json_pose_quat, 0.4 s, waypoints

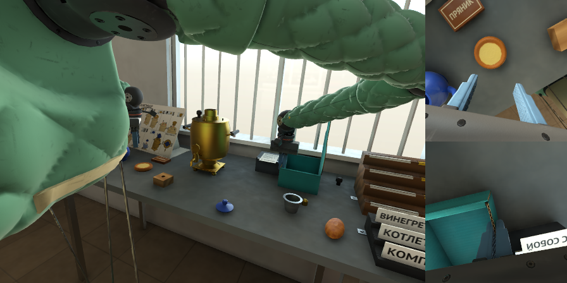R 777 -369 72, 1 0 -100, 2 100 0, 3. L 553 255 142, 0 -1 -100, -77 -64 1, 59. Base. Camera -143 -465 437, 87 41 -28, 44 -90 3
{"right": {"position": [0.777, -0.369, 0.072], "rotation": [0.003, 0.009, 1.000, 0.001], "gripper": 0.003}, "left": {"position": [0.553, 0.255, 0.142], "rotation": [0.004, 0.906, -0.423, 0.001], "gripper": 0.059}, "base": [0.000, 0.000, 0.000]}

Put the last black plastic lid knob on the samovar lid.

{"right": {"position": [0.777, -0.368, 0.071], "rotation": [0.004, 0.009, 1.000, 0.002], "gripper": 0.041}}
